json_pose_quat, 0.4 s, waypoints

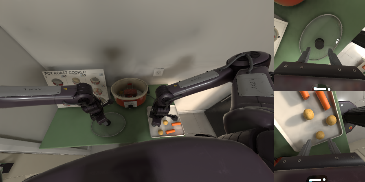R 297 -175 75, 0 0 -100, -89 45 0, 52. L 366 151 105, 0 0 -100, -93 -36 0, 56. Base. Head -12 54. Camera 127 -16 696, 57 -12 -81, -21 -98 0
{"right": {"position": [0.297, -0.175, 0.075], "rotation": [0.002, -0.523, 0.852, 0.001], "gripper": 0.052}, "left": {"position": [0.366, 0.151, 0.105], "rotation": [0.001, 0.825, -0.565, 0.001], "gripper": 0.056}, "base": [0.000, 0.000, 0.000], "head": [-0.208, 0.941]}

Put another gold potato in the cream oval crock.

{"right": {"position": [0.292, -0.178, 0.068], "rotation": [0.000, -0.527, 0.850, 0.000]}, "head": [-0.206, 0.940]}
